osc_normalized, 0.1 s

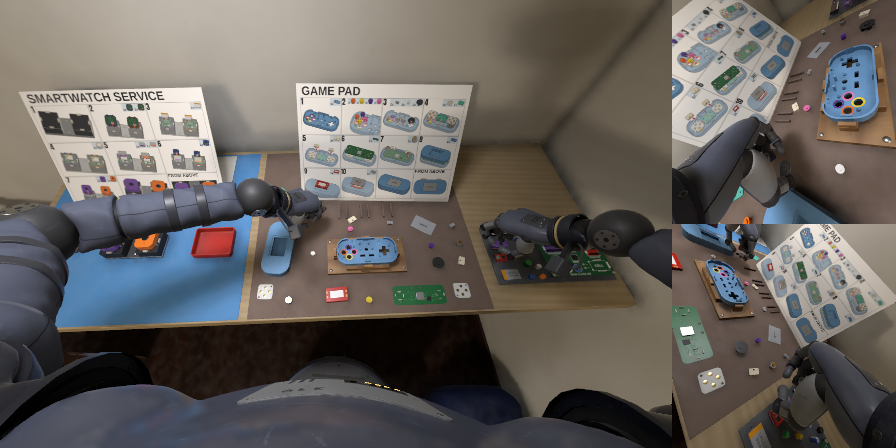R 434 -335 87, 0 0 -100, 77 64 0, 3, tips 18 33 106, 18 60 107, 6 43 74, -10 40 66, -21 39 60. L 500 101 29, 0 0 -100, -72 69 0, 3, tips 18 -34 106, 18 -61 108, 6 -43 75, -10 -40 66, -21 -39 60. Base. Head 4 58. Camera 119 4 653, 53 4 -85, 7 -100 0

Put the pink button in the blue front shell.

[0.000, 0.000, 0.000, 0.000, 0.000, 0.000, 0.93, 0.000, 0.000, 0.000, 0.000, 0.000, 0.000, 0.000, 0.000, 0.000, 0.000, 0.000, 0.000, 0.000, 0.000, 0.000, 0.014, -0.124, -0.001, 0.000, 0.000, -0.055, 0.92, 0.000, 0.000, 0.000, 0.000, 0.000, 0.000, 0.000, 0.000, 0.000, 0.000, 0.000, 0.000, 0.000, 0.000, 0.000, 0.000, 0.000, 0.000, 0.000, 0.000]
